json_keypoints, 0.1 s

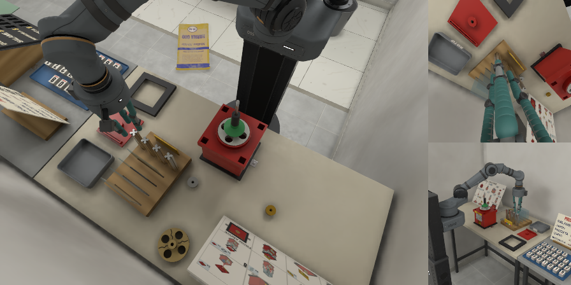R 608 -179 176, 0 0 -100, -100 7 0, 34. Base. Camera 755 191 754, -35 -21 -91, -50 86 -1
{"arm": {"points": [607.8, -179.3, 296.4, 634.3, -181.2, 176.3, 580.8, -177.6, 176.4]}, "base": [0.0, 0.0, 0.000]}

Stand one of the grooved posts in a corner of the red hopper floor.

{"arm": {"points": [607.8, -179.3, 288.4, 634.3, -181.2, 168.3, 580.8, -177.6, 168.4]}}
